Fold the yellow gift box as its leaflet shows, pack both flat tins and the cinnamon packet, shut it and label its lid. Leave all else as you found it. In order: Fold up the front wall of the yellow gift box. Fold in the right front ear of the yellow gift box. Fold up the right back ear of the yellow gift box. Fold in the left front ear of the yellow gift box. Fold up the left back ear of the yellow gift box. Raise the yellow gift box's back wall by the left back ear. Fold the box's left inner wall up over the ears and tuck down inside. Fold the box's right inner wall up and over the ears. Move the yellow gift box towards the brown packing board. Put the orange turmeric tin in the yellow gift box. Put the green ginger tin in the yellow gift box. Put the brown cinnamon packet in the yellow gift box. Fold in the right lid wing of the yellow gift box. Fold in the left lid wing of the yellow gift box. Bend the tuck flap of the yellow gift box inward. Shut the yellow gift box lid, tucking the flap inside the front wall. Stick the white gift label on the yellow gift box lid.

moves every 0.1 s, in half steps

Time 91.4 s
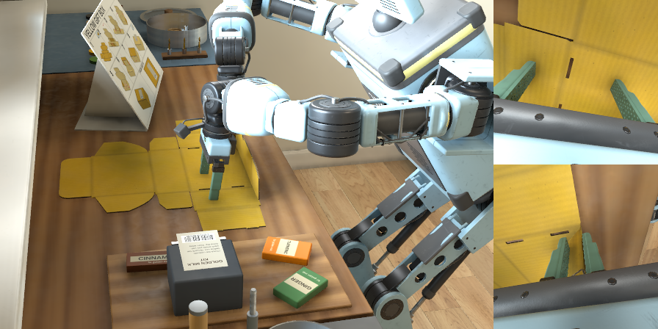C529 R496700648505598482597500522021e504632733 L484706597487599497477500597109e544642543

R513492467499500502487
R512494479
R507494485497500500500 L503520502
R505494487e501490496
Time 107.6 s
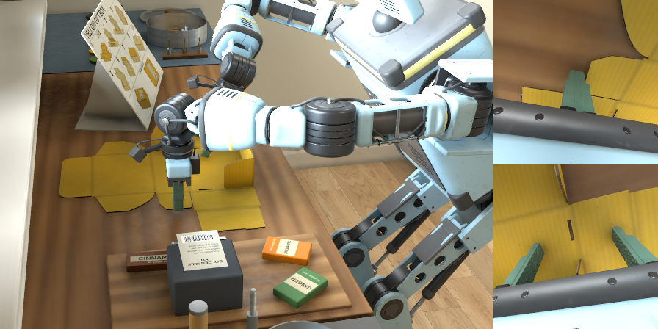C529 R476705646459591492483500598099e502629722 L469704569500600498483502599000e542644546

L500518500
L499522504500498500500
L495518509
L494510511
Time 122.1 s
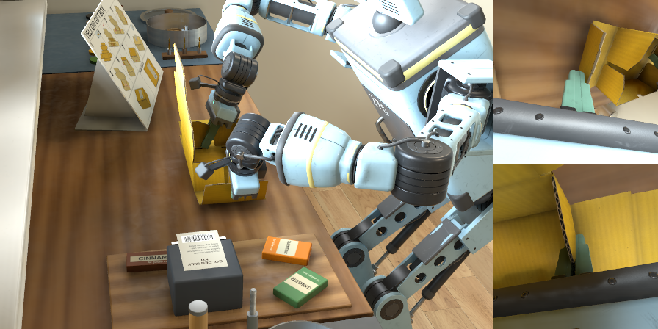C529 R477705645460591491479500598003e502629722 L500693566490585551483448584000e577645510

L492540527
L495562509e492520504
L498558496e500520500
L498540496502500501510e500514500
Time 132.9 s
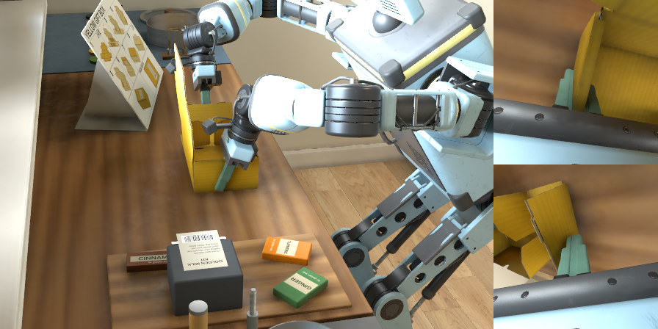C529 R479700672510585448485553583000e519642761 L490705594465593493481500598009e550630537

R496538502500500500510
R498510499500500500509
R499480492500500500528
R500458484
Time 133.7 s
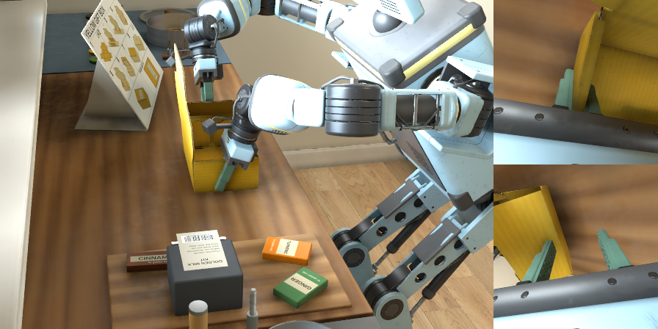C529 R480691665510584447485554583064e517640758 L490705594465593493481500598009e550630537

R505492451500500500508e479484471
R506498447e478486467
R506500444503500500500e474484459
R506500444512500501500
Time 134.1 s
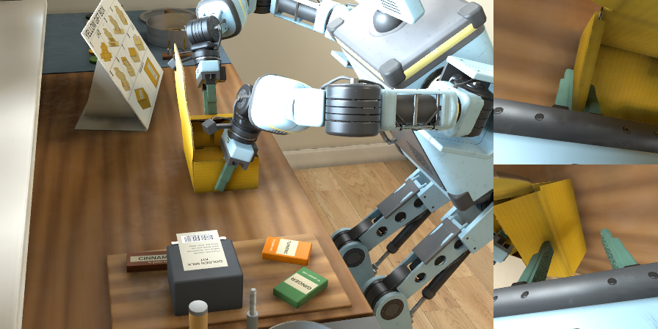C529 R482689654510584447485554583070e513636752 L490705594465593493481500598009e550630537

R505496445519500502494
R504500450523500506500
R504504452525500507500
R502504466519502508500
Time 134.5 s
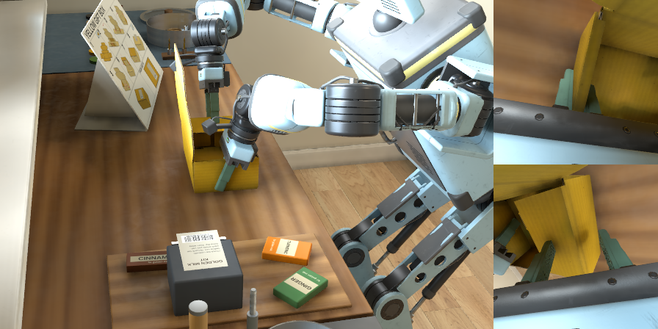C529 R484688644506592461483539591064e507630738 L490705594465593493481500598009e550630537

R497506478515502510495
R496510482511502511500
R497512485511502511496
R496518489512502514500
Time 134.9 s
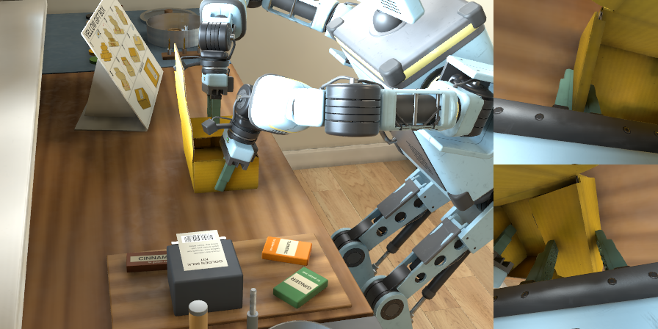C529 R484689641498595469482530594055e505625731 L490705594465593493481500598009e550630537

R493522492514502518492e498478470
R489532494516504522500e499474466
R487542495516504528492
R484550498518504529500
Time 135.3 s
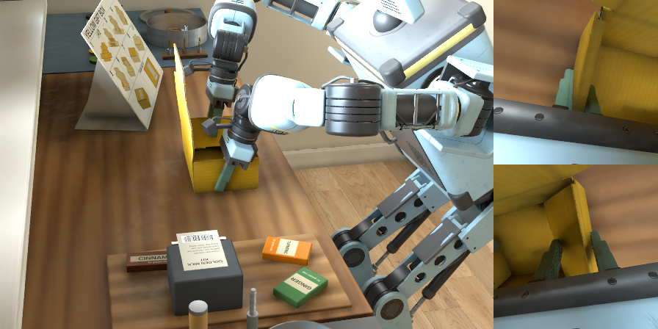C529 R482695642478596484481512597042e505620724 L490705593465593493480500598009e550630537

R482552496516504528500 L497528500
R484544498511502521497
R488532499506502515500e492514478
R493518499502502507500e494514495
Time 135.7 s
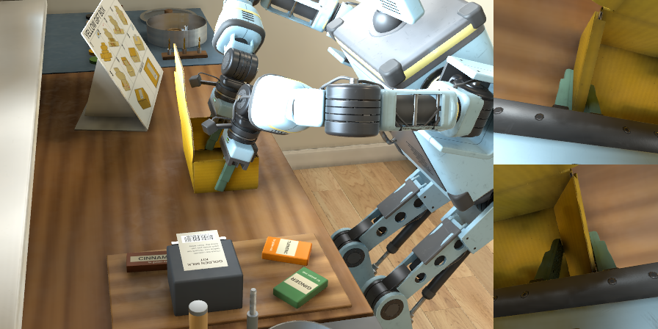C529 R480702642464593493482500598039e503620716 L490705593465593493480500598009e550630537

R495504503500500503490
R494496511500500500490
R493492512500500500490
R492492517500500500490
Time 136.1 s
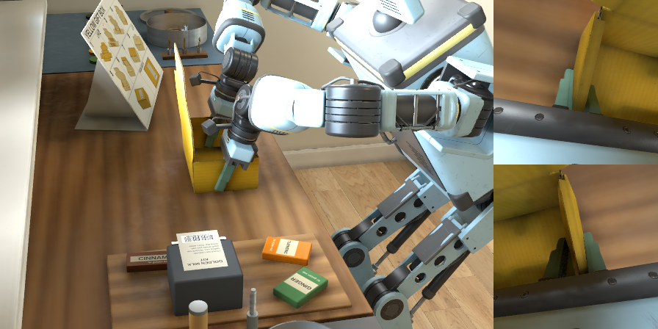C529 R479701644464593493482500598023e504620718 L490705594465593494481499598009e550630536

R493492515500500500490
hold
hold
R495498503500500500492
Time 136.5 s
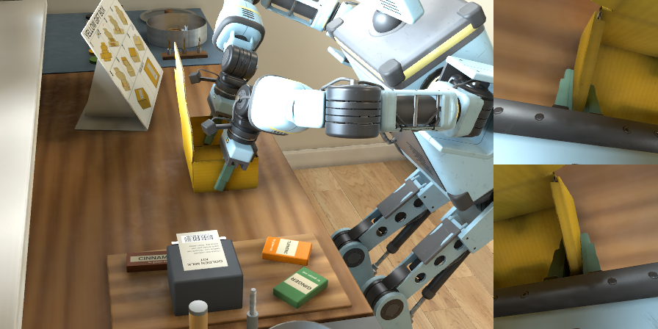C529 R479700645464593493482500598015e504620719 L489705594464593495481498598009e550630536

hold
hold
hold
hold
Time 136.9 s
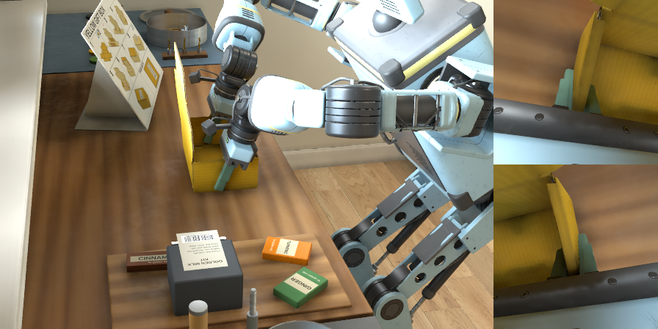C529 R479701646464593494482499598010e504620719 L489705594464593495481498598009e550630536

hold
R497500500
R497504500
R498508499
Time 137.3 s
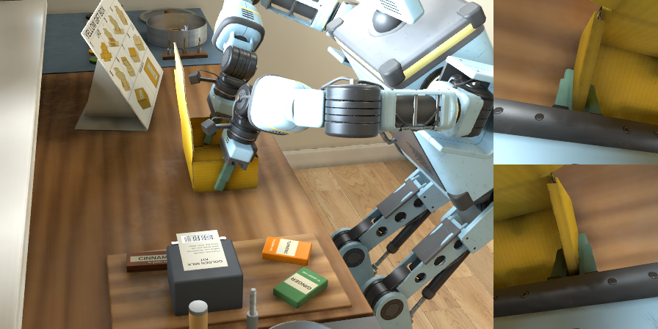C529 R479701646464593494482499598009e504620719 L489705594465593494481499598009e550630536

R498516499
R498522499
R498526496
R500534497
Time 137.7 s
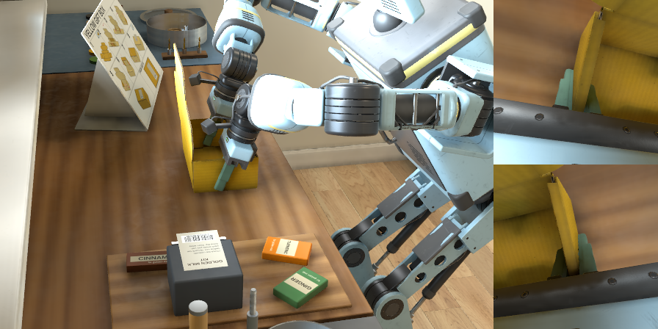C529 R479702646463593493482500598009e504621720 L489705594465593493481500598009e550630537

R500544497
R500550497
R500552497
R500554497
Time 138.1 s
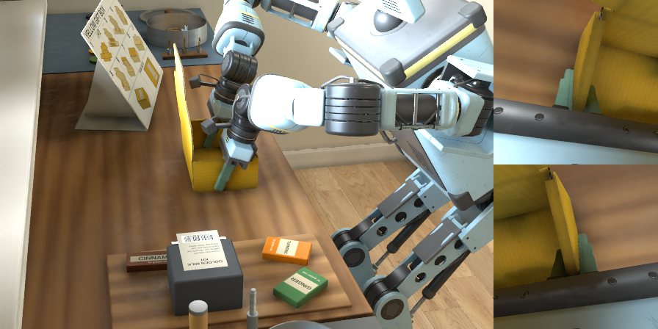C529 R479704646463593493482500598010e503622719 L489705594465593493481500598009e550630537

hold
hold
hold
R498550496
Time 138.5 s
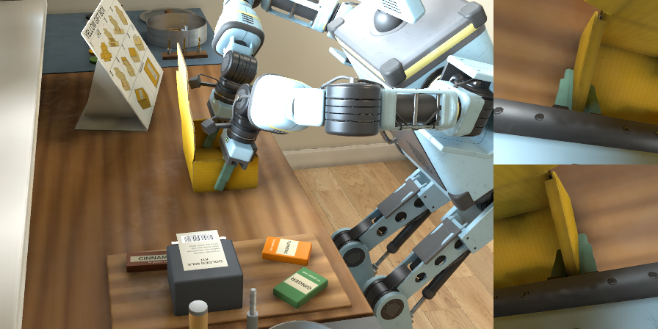C529 R479704646464593493482500598009e503623719 L489705594465593493481500598009e550630537

R498546496 L498524496
R498538496 L498520496
R495526496500500500497 L497512495500502503505
R495508496e501494496 L495500496
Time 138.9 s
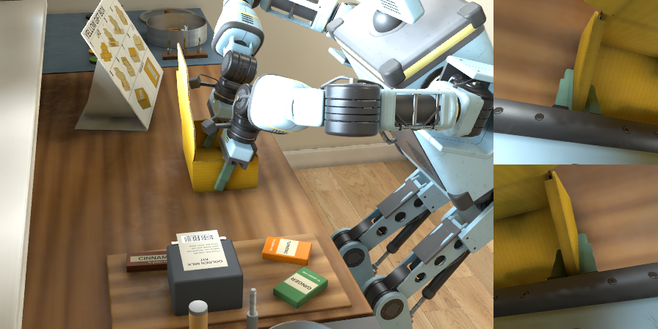C529 R479704646464593493482500598009e503623719 L489705594465593493481500598009e550630537

R489494494 L491490495
R486482492500496500500 L491482495500498503500
R482478491500492500500 L494482495500494503500
R472484483498488499500 L493488489499490502500e501486506
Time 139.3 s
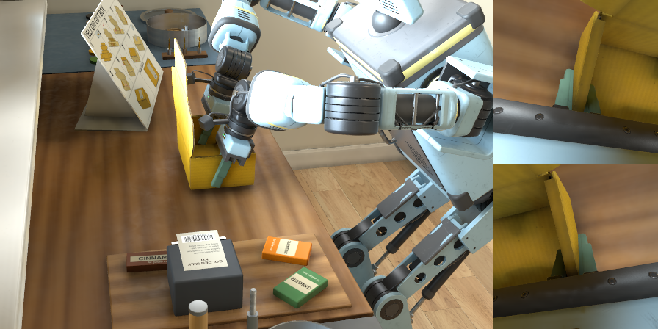C529 R475700644464593492478500598009e504621719 L487702592464593492477500597009e550629537

R469494481498488499500 L491496488500490500500
R477498484500490500500 L493498492500492500500
R487498490500494500500 L498498496
R495498496 L500500500500500500500
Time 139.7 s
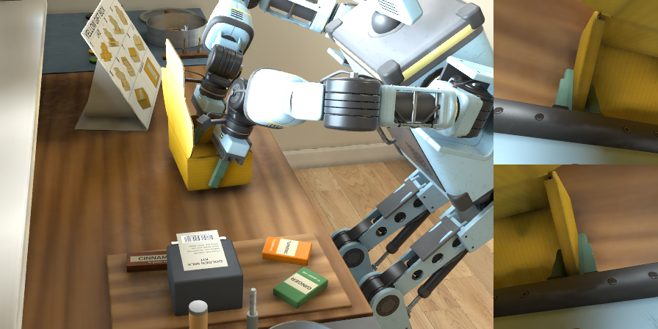C529 R470700641465593490472500596009e503622718 L486701590465593489471500596009e550627538

R498500499
hold
hold
L502500501 B500502499
B501507498
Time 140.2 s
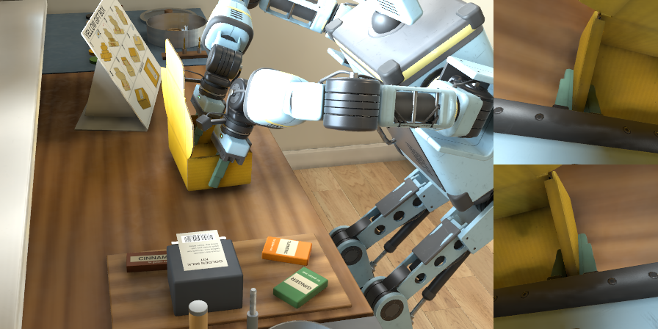C529 R470700641465593490472500596009e503622718 L486702591465593490471500596009e550627537

B503514495
B505520493
B506526491
B507530489
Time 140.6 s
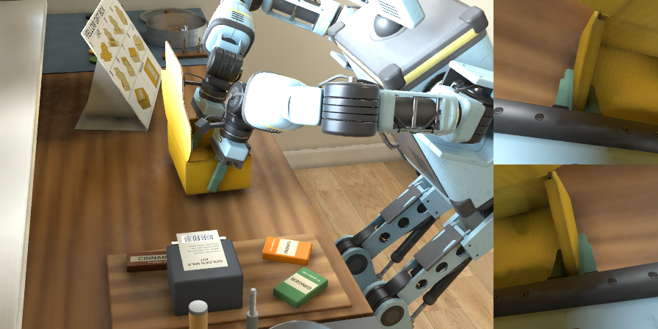C529 R471700636464593490474500596009e505622712 L485701585465593490473500596009e548627531

B507533488
B507533488
B507531489
B506528490
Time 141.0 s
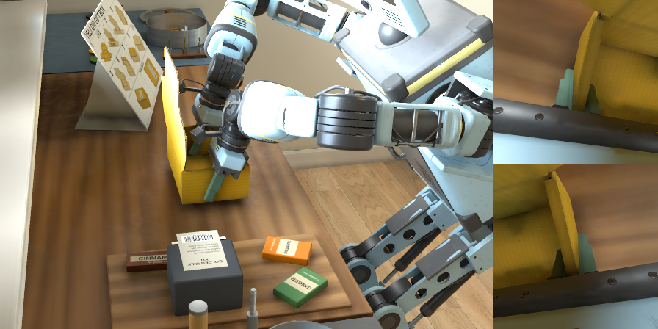C529 R471700626464593492477500597009e508622701 L484701575465593492476500597009e545627519

B505523492
B504518494
L500500503 B502511496
hold
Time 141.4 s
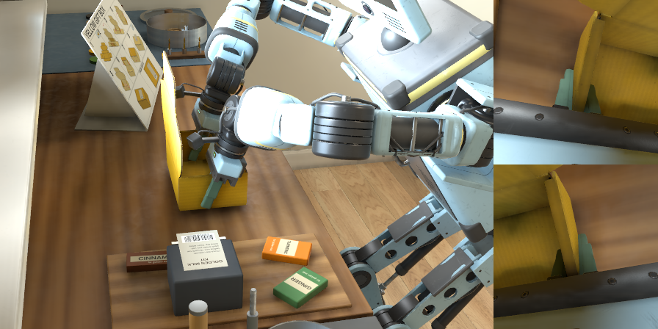C529 R471700621464593492479500598009e510622695 L483702569464593492478500598009e543627512

hold
hold
hold
hold
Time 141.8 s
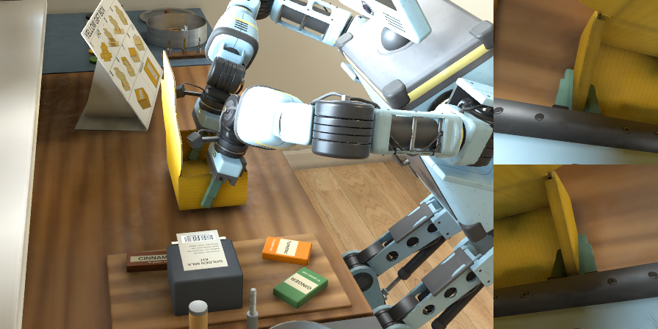C529 R471700622464593492479500598009e510622695 L483702570464593492478500598009e543627512

R501506498500500500500 L503506500
R501514498 L504512501
R500518497 L504516501
R500518497 L502516501
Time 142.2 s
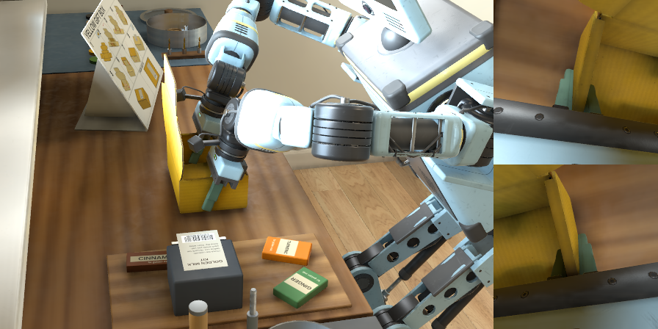C529 R472702621464593492479500598009e509623694 L484703569464593492478500598009e543628512

R498514499 L502514501
R500510500500500500517 L502510504499502502517
hold
hold
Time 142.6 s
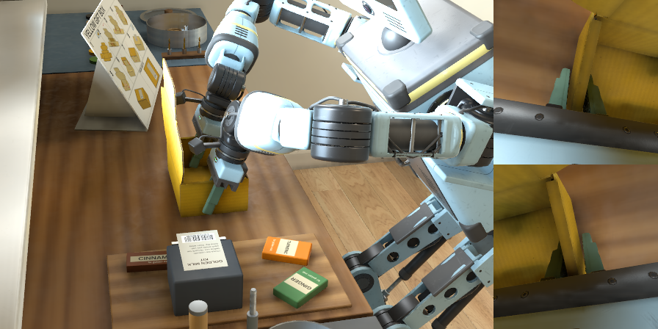C529 R472704621464593492479500598026e509624694 L484705570464593492478500598026e542629512

L501508498502502501500
hold
hold
hold
hold
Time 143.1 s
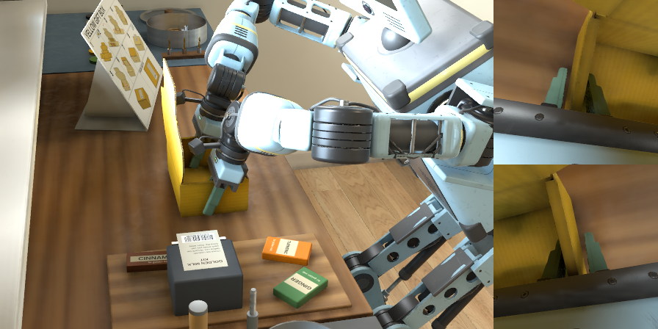C529 R472704621464593492479500598026e509624694 L484705570464593493479499598026e543629511

R499482502502500501503 L500482497499500502503
R499456502502500501509 L500456497499500502509
R499422502 L498422499e516454500
R499402502500502500503 L501400498500500500506
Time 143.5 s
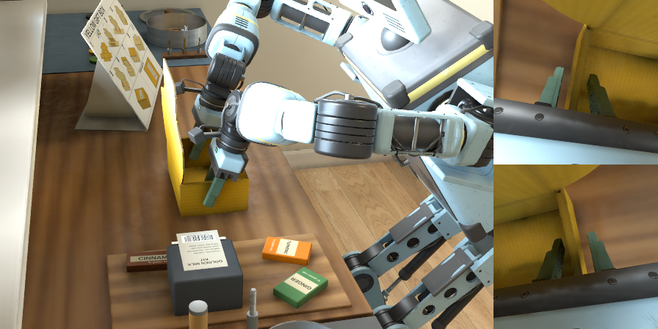C529 R471694621464593492479500598035e511620696 L484696569464593493480500598035e545624511

R498398506500500497500 L508400493498502499500
R493410515499500492485e513488525 L520418480498504496509
R482438536496498482500 L547456453499514489500
R473464560494498472480 L572492427496522482509
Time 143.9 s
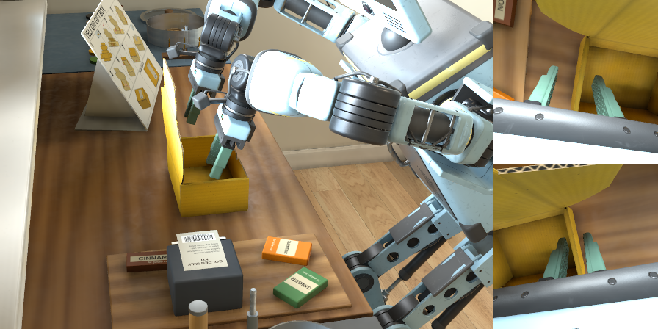C529 R470675625471595491478503598023e514616701 L489679564467594494485501599050e552617505

R467474571493498467500 L587510415498526480500e570514418
R469478572493496467491 L592514412499528479508e580518418
R476484560495496471500 L594516409500528477500e586524423
R484488540498498480500 L591516414499528479509e582546427
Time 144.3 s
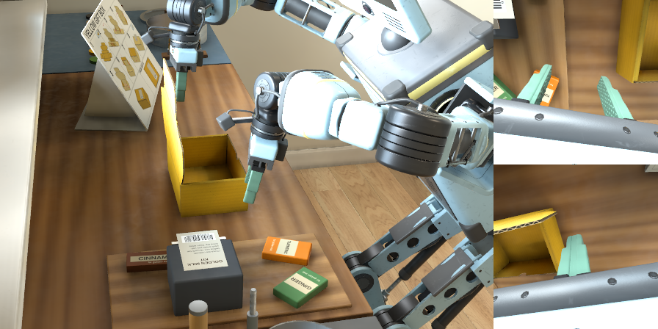C529 R464670640494599485478513597000e515621708 L509681546481598498506503600067e569621487

R490494520500498490500 L584522419500526480500e578556436
R496500505500500497500 L571534429501522483500e570546453
R500502500 L548554451501516488500
L527568475501508493500
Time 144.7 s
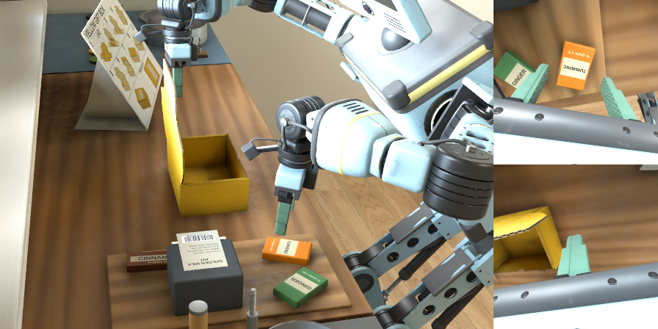C529 R463670642499599484478515596000e514621708 L523686532491600502521500598076e584632476

L510564490
L501550498
L500526500
L500508500
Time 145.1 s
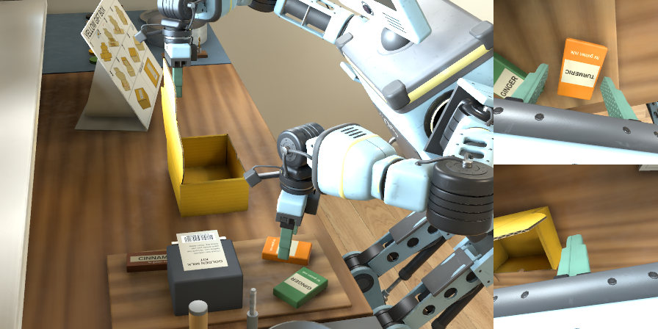C529 R462670643499599484478515596000e514621708 L525699530494600502523500597076e584636475

hold
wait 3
R502498501 L502498501
hold
L502498501
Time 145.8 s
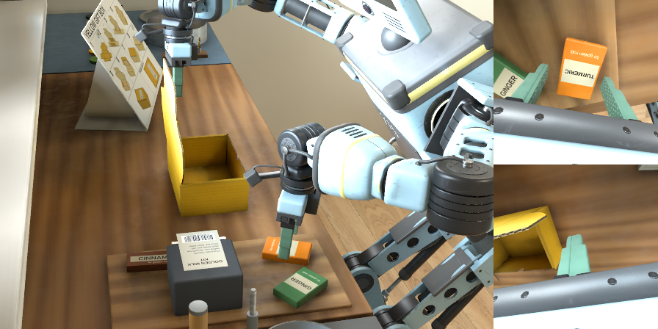C529 R463669643499599484478515596000e515621708 L526699530494600502523500597076e584636475

hold
hold
L501506506
L500512510499498502500
L501520508
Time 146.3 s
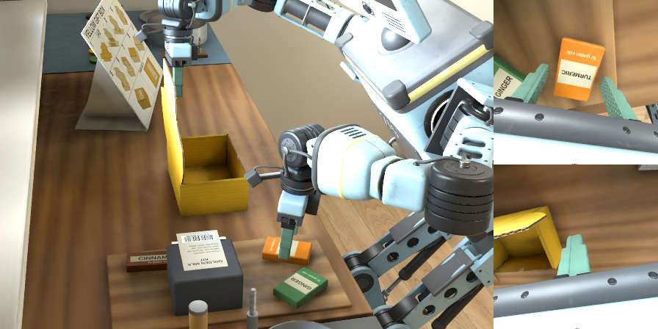C529 R463669643499599484478515596000e515621708 L526700531493600501522500597076e583636476

L500526503
L499522502e497500500
L499514502
L500506500
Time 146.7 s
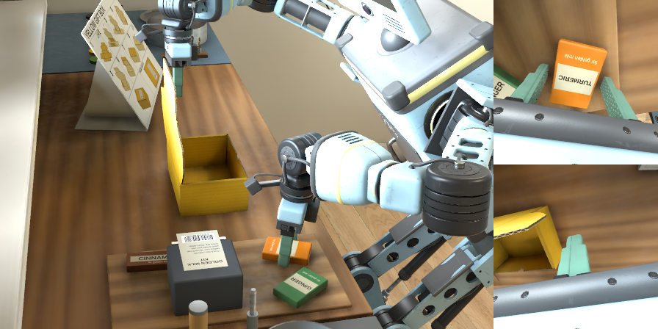C529 R463670643499599484478515596000e515622708 L526704532493600501522501597076e582637476

R500500500
hold
L500500500500500500476
hold
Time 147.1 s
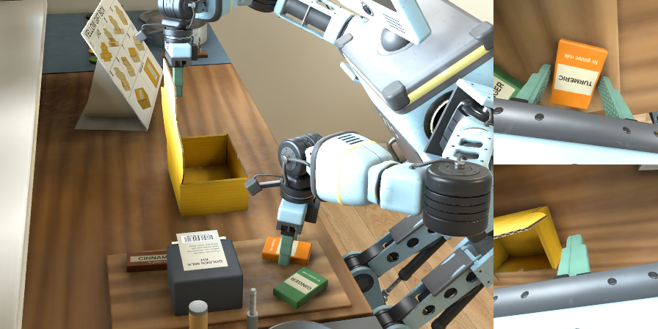C529 R463670643499599484478515596000e515622708 L526704531493600501522501597062e582637476

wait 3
L500500500500500500494
hold
hold
L500482500
L500462500
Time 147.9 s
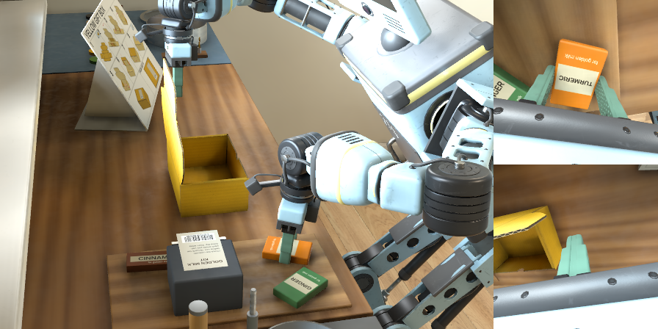C529 R463670643499599484478515596000e515622708 L526703531493600501522500597057e583637476

L500438500
L499420502
L498416506501498498500
L492424514e490462513
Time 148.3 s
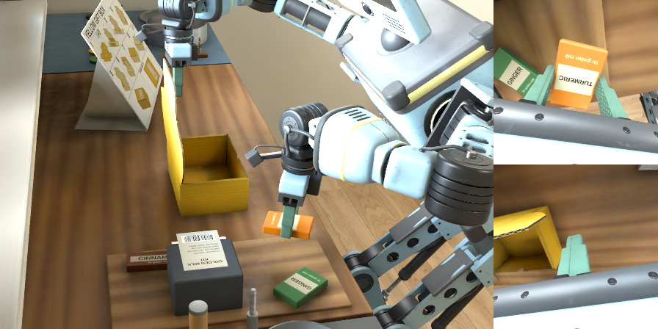C529 R463670643499599484478515596000e515622708 L525690532493600501522500597057e584632476

L478448538500494500500
L463472560500488500500
L452490577500486500500
L445498586500486500500e416472561
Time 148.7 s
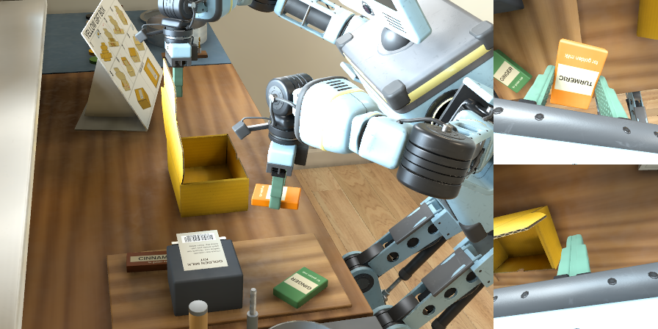C529 R463670643499599484478515596000e515621708 L518680544493600501515500599057e572625484

L444502591500484500500e417472570
L444502591502484501500
L445502589502486501500
L442502590502484501500
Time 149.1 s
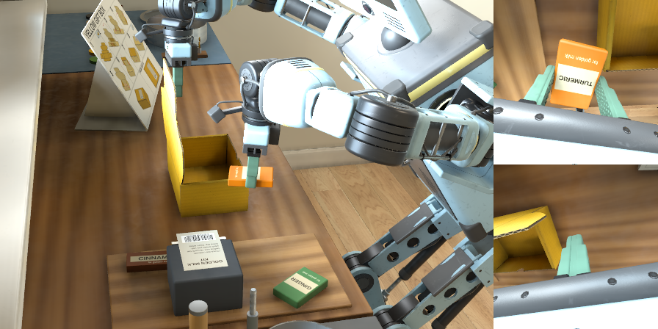C529 R463670643499599484478515596000e515621708 L507680561494600500504500600057e554620500

L441502591502484501500e438490589
L445502589499486502500
L446500588499484502500
L444502588502484501500
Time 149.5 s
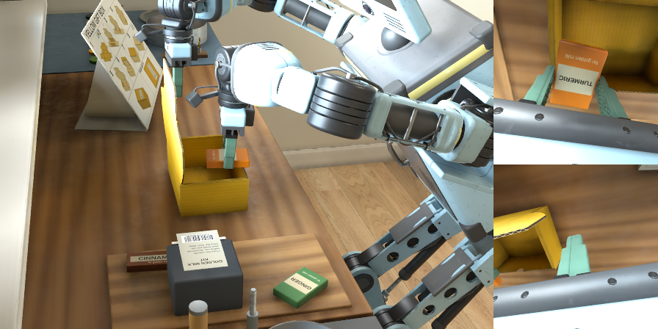C529 R463670643499599484478515596000e515621708 L493681583494600499491501600057e541620521

L444502588502484501500e461508602
L445502586500486503500e470506603
L456500569500488503500
L470500548502492501500
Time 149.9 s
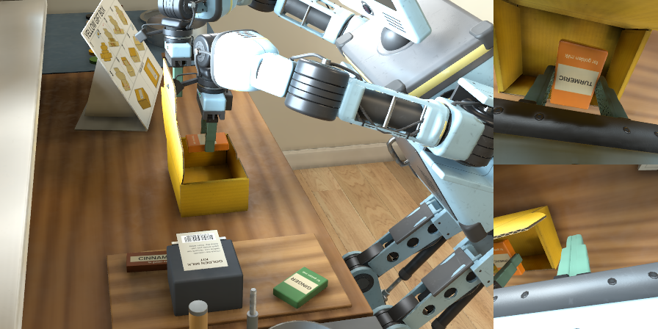C529 R463670643499599484478515596000e515621708 L482681602493600498480500598057e534622542

L484500523500496500500
hold
hold
hold
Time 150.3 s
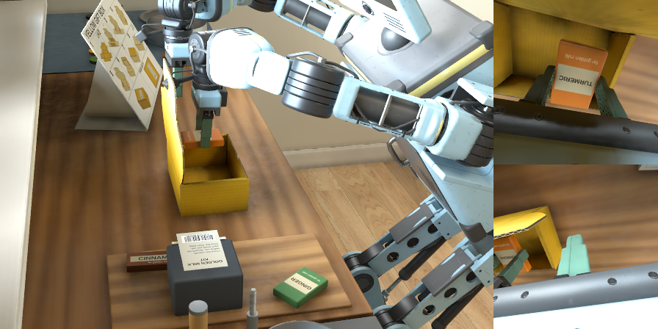C529 R463670643499599484478515596000e515621708 L480681605493600498478500598057e533623546

L502512501
L502528504502500501500
L503548502
L500562500
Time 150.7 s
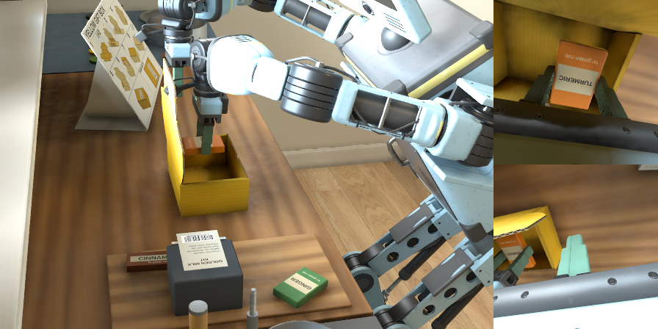C529 R463670643499599484478515596000e515621708 L481686605493600499478500598057e532626545

L500570500e492530501
L500568500e493526502
L500556500
L500542500
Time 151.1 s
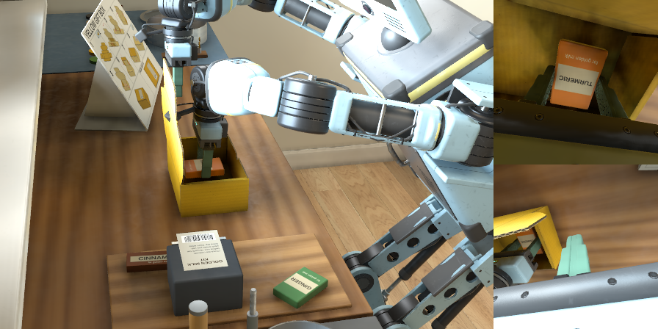C529 R463669643498599484478515596000e515621708 L481701605493600499478500598057e531632545

L500530500
L499518502500500500513
L500508500
hold
